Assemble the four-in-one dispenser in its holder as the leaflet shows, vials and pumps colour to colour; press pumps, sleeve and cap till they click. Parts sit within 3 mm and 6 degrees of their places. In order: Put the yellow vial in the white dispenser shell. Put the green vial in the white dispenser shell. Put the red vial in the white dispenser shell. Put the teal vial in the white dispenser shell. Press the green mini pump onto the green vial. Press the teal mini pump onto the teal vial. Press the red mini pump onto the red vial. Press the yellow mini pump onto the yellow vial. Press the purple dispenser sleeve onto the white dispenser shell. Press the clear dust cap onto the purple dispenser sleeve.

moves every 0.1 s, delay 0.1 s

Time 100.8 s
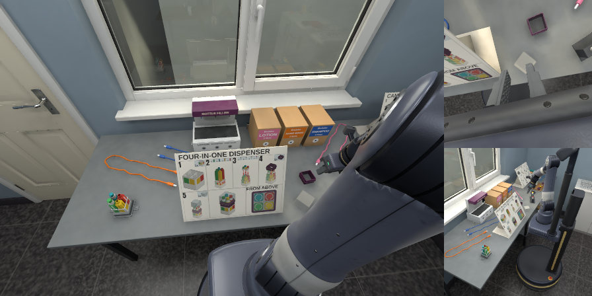C549 R594636346495595531599501513028e548527280 E494549

R563530498500519499500
R561531499500517499500
R560532500500516499500
R558531500501514499500
R551528500501512499500
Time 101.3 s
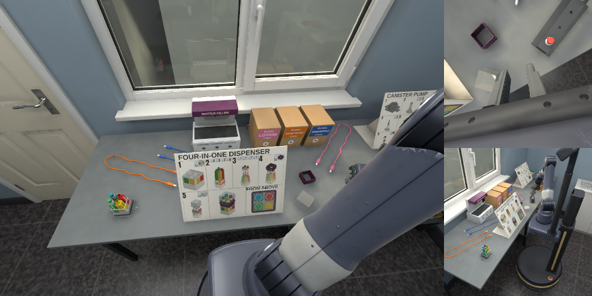C549 R629654345506595531598501478028e576538294 E494549

R541523500500510499500
R528516500500507499500
R517510500500504499500
R507504500
hold
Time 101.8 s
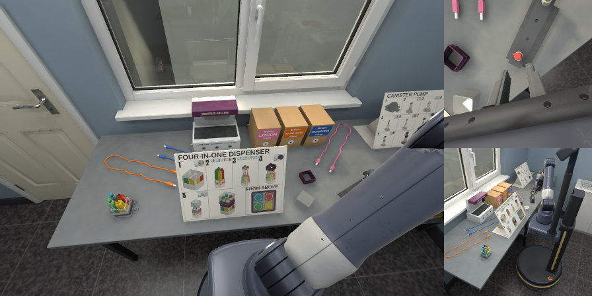C549 R643662345510595530594500467028e586545297 E494549

hold
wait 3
R498499500
hold
hold
hold
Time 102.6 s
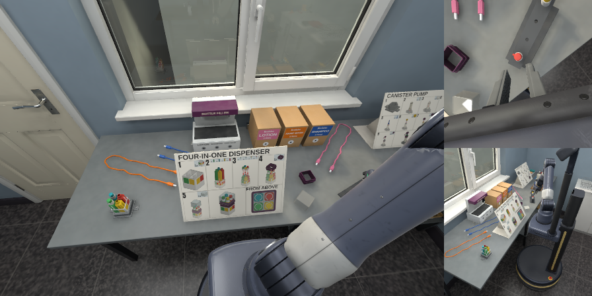C549 R642662345510595530594500467028e586545298 E494549

R501510502500498500500
R502519504500496500500
R503523505500496500500
R503521505500497500500
R502518506
R501515505
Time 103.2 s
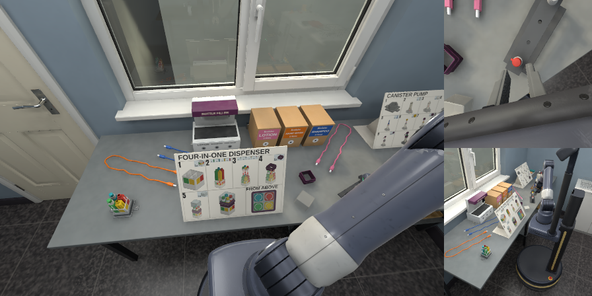C549 R644671347508595530596500472028e591550301 E494549

R500511503
R500506502
hold
hold
R499499500501500500472
